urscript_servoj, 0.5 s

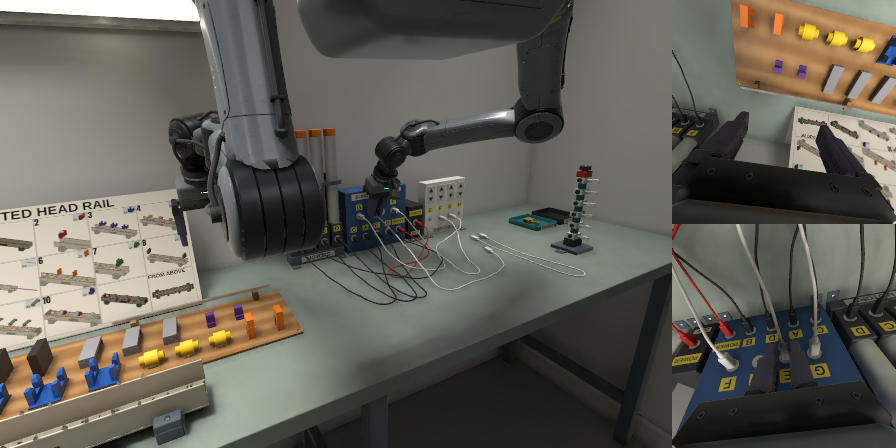R joints 16 38 -44 102 -40 -60 89, 469 -201 133, 43 0 -90, 0 100 0, 20. L joints -26 0 0 131 34 -91 -33, 314 290 203, 25 0 -97, 0 100 0, 94. Torso joints 619. Base. Camera -411 326 428, 87 -39 -31, -42 -91 -5
servoj([0.2726, 0.6688, -0.7668, 1.7737, -0.6943, -1.0508, 1.5566]) # right
rq_move(202) # right
servoj([-0.4580, 0.0084, -0.0001, 2.2945, 0.5870, -1.5885, -0.5788]) # left
rq_move(0) # left
set_torso([0.619])
set_base([0.000, 0.000, 0.0000])

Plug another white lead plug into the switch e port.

servoj([0.1666, 0.8306, -0.7164, 1.9286, -0.7113, -0.9992, 1.6133]) # right
servoj([-0.4579, 0.0111, -0.0016, 2.2963, 0.5869, -1.5908, -0.5758]) # left
